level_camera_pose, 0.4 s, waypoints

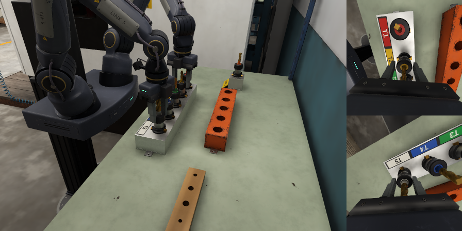R -44 399 641, 0 100 -1, 61 1 79, 44. L 37 400 893, 0 100 1, 88 1 -48, 48. Base. Camera 1369, 0 53 85, 100 -1 0
R489600410500600499561501579044 L509600473500600501588501452048 B500500500

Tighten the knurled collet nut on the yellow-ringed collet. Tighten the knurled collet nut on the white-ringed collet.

R489600410500600499561501579032 L509600473499600501587501451032
